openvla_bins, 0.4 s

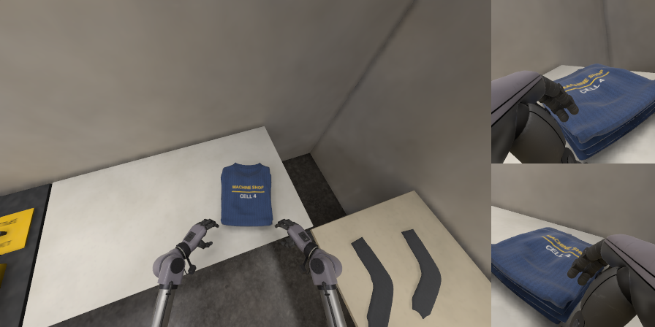R 163 327 755, -46 31 83, -26 -94 21, 63, tips 15 8 124, 24 85 125, 5 86 125, -14 86 122, -36 86 109. L -152 327 757, 47 31 83, -26 94 -21, 63, tips 15 -7 124, 24 -85 125, 5 -86 125, -14 -86 121, -36 -86 109. Base. Head 0 63. Camera 985, 0 -45 -89

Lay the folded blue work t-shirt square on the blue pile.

130 127 126 128 128 128 166 128 128 128 128 128 128 128 128 128 128 128 128 128 128 128 126 127 126 128 128 128 167 128 128 128 128 128 128 128 128 128 128 128 128 128 128 128 128 128 128 128 128
